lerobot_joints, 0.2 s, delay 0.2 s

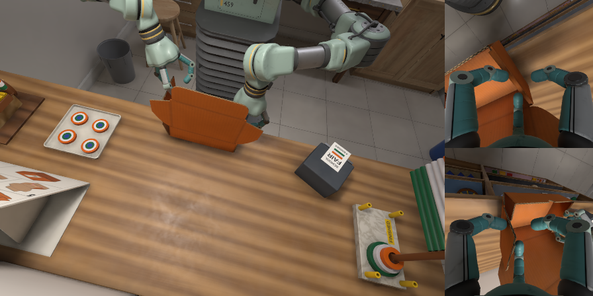R joints 91 45 -81 111 -109 87 150, 491 -120 122, 15 41 -90, 30 85 44, 44, tips 0 -30 133, 26 15 132, -26 15 132. L joints 96 25 -96 92 -119 103 126, 534 101 65, 5 -1 -100, -2 100 -1, 44, tips 0 30 132, 25 -12 132, -26 -17 133. Torso joints 253. Base. Camera 958 58 633, -50 -1 -87, -20 97 11
{"right_j1.pos": 91.3, "right_j2.pos": 45.4, "right_j3.pos": -80.9, "right_j4.pos": 111.4, "right_j5.pos": -109.1, "right_j6.pos": 87.0, "right_j7.pos": 150.5, "right_grip.pos": 31, "right_thumb_x.pos": 0.0, "right_thumb_y.pos": -30.4, "right_thumb_z.pos": 132.8, "right_index_x.pos": 26.1, "right_index_y.pos": 14.6, "right_index_z.pos": 132.2, "right_middle_x.pos": -25.6, "right_middle_y.pos": 15.0, "right_middle_z.pos": 132.2, "left_j1.pos": 96.4, "left_j2.pos": 25.4, "left_j3.pos": -95.5, "left_j4.pos": 91.9, "left_j5.pos": -118.9, "left_j6.pos": 103.0, "left_j7.pos": 125.6, "left_grip.pos": 31, "left_thumb_x.pos": 0.0, "left_thumb_y.pos": 30.3, "left_thumb_z.pos": 132.4, "left_index_x.pos": 25.5, "left_index_y.pos": -12.0, "left_index_z.pos": 131.6, "left_middle_x.pos": -26.3, "left_middle_y.pos": -16.7, "left_middle_z.pos": 133.1, "t1.pos": 253.3, "forward.pos": 0.0, "left.pos": 0.0, "turn_left.pos": 0.0}

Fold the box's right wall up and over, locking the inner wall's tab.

{"right_j1.pos": 91.1, "right_j2.pos": 47.3, "right_j3.pos": -80.3, "right_j4.pos": 105.4, "right_j5.pos": -103.0, "right_j6.pos": 88.4, "right_j7.pos": 136.7, "right_grip.pos": 31, "right_thumb_x.pos": 0.0, "right_thumb_y.pos": -29.4, "right_thumb_z.pos": 132.5, "right_index_x.pos": 26.3, "right_index_y.pos": 14.8, "right_index_z.pos": 132.3, "right_middle_x.pos": -25.6, "right_middle_y.pos": 14.4, "right_middle_z.pos": 132.5, "left_j1.pos": 95.4, "left_j2.pos": 25.1, "left_j3.pos": -96.1, "left_j4.pos": 92.1, "left_j5.pos": -120.0, "left_j6.pos": 102.2, "left_j7.pos": 126.5, "left_grip.pos": 37, "left_thumb_x.pos": 0.0, "left_thumb_y.pos": 29.9, "left_thumb_z.pos": 132.9, "left_index_x.pos": 33.5, "left_index_y.pos": -25.6, "left_index_z.pos": 139.6, "left_middle_x.pos": -27.3, "left_middle_y.pos": -16.2, "left_middle_z.pos": 133.1, "t1.pos": 253.1, "forward.pos": -0.1, "left.pos": 0.0, "turn_left.pos": 0.0}
